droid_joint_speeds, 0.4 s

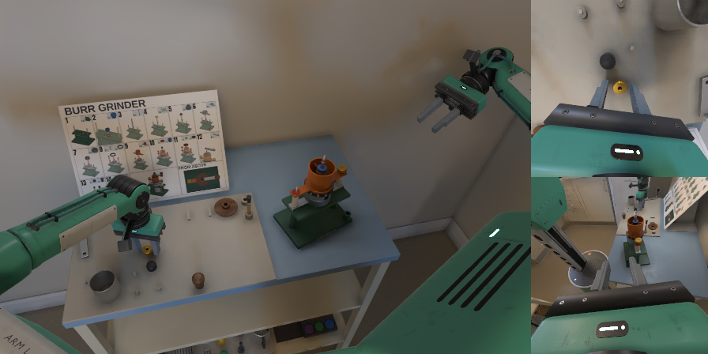R joints 92 47 -84 52 -31 107 -92, 665 -346 304, -31 82 -48, 93 36 1, 36. L joints 97 55 -116 93 93 -69 17, 606 376 27, 0 0 -100, 34 94 0, 41. Torso joints 588. Base. Camera 26 197 841, 69 -15 -71, -18 -98 3

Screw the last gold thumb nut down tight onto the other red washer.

[0.00, 0.00, 0.00, 0.00, 0.00, 0.00, 0.00, 0.67, 0.00, 0.01, 0.00, 0.01, -0.02, 0.01, 0.00, 0.99, 0.000, 0.000, 0.000, 0.000]
